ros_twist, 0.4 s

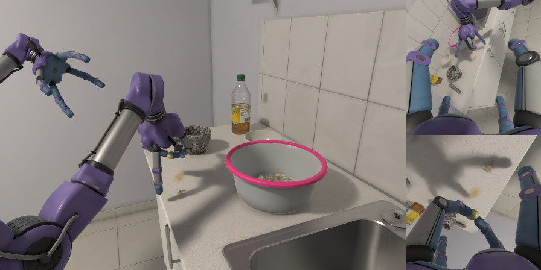R 745 -354 1010, 45 10 -89, -20 98 0, 14, tips 0 -17 163, 128 0 171, 0 16 161, -126 0 172. L 738 1 1215, -4 -87 -50, -100 -1 10, 195, tips 0 110 179, 110 0 179, 0 -110 179, -110 0 179. Camera 85 -793 1386, 84 41 -37, 42 -90 -4

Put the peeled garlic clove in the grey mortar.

right_twist: {linear: {x: 0.234, y: 0.035, z: 0.057}, angular: {x: -0.10, y: -0.21, z: -0.05}}
right_gripper: {position: 0.000}
right_thumb: {thumb_x: 0.000, thumb_y: 0.000, thumb_z: 0.000}
right_index: {index_x: 0.004, index_y: 0.000, index_z: -0.003}
right_middle: {middle_x: 0.000, middle_y: -0.004, middle_z: 0.000}
right_ring: {ring_x: -0.005, ring_y: 0.000, ring_z: -0.003}
left_twist: {linear: {x: 0.000, y: 0.000, z: 0.000}, angular: {x: 0.00, y: 0.00, z: 0.00}}
left_gripper: {position: 0.195}
left_thumb: {thumb_x: 0.000, thumb_y: 0.000, thumb_z: 0.000}
left_index: {index_x: 0.000, index_y: 0.000, index_z: 0.000}
left_middle: {middle_x: 0.000, middle_y: 0.000, middle_z: 0.000}
left_ring: {ring_x: 0.000, ring_y: 0.000, ring_z: 0.000}
